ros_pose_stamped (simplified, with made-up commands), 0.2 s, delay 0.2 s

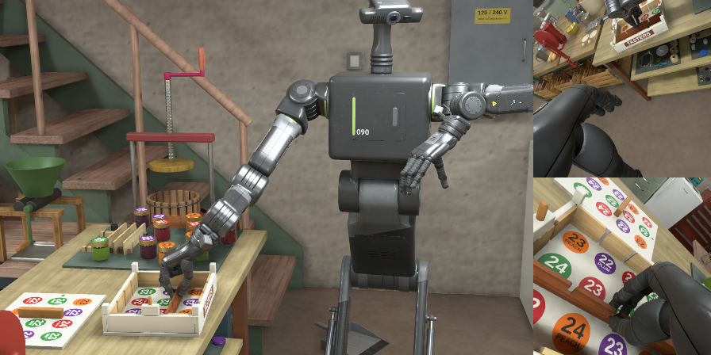R 565 -432 50, -2 -7 -100, 15 -99 6, 4, tips 15 36 125, 25 55 126, 6 55 125, -10 43 56, -21 40 53. L 347 148 291, 0 0 -100, -57 82 0, 96, tips 15 12 123, 21 -106 124, 4 -106 125, -13 -107 122, -28 -104 102. Base. Camera 2153 226 740, -94 -25 -23, -25 97 -2
right_pose: {position: {x: 0.5655, y: -0.4317, z: 0.0502}, orientation: {x: 0.997, y: 0.076, z: -0.013, w: 0.032}}
right_gripper: {position: 0.0037}
right_thumb: {thumb_x: 0.0153, thumb_y: 0.0364, thumb_z: 0.1246}
right_index: {index_x: 0.0252, index_y: 0.0546, index_z: 0.1262}
right_middle: {middle_x: 0.0060, middle_y: 0.0555, middle_z: 0.1254}
right_ring: {ring_x: -0.0098, ring_y: 0.0431, ring_z: 0.0565}
right_little: {little_x: -0.0214, little_y: 0.0396, little_z: 0.0533}
left_pose: {position: {x: 0.3475, y: 0.1483, z: 0.2913}, orientation: {x: 0.299, y: -0.954, z: 0.000, w: 0.001}}
left_gripper: {position: 0.0960}
left_thumb: {thumb_x: 0.0150, thumb_y: 0.0120, thumb_z: 0.1231}
left_index: {index_x: 0.0211, index_y: -0.1057, index_z: 0.1242}
left_middle: {middle_x: 0.0040, middle_y: -0.1062, middle_z: 0.1253}
left_ring: {ring_x: -0.0126, ring_y: -0.1069, ring_z: 0.1215}
left_little: {little_x: -0.0282, little_y: -0.1044, little_z: 0.1022}
base: {forward: 0.0000, left: 0.0000, turn_left: 0.000}

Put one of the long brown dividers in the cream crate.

right_pose: {position: {x: 0.5652, y: -0.4318, z: 0.0993}, orientation: {x: 0.997, y: 0.075, z: -0.013, w: 0.032}}
right_gripper: {position: 0.0188}
right_thumb: {thumb_x: 0.0153, thumb_y: 0.0304, thumb_z: 0.1246}
right_index: {index_x: 0.0241, index_y: 0.0641, index_z: 0.1256}
right_middle: {middle_x: 0.0060, middle_y: 0.0635, middle_z: 0.1253}
right_ring: {ring_x: -0.0098, ring_y: 0.0420, ring_z: 0.0610}
right_little: {little_x: -0.0215, little_y: 0.0396, little_z: 0.0564}
left_pose: {position: {x: 0.3471, y: 0.1484, z: 0.2915}, orientation: {x: 0.299, y: -0.954, z: -0.001, w: 0.000}}
base: {forward: 0.0000, left: -0.0001, turn_left: 0.000}
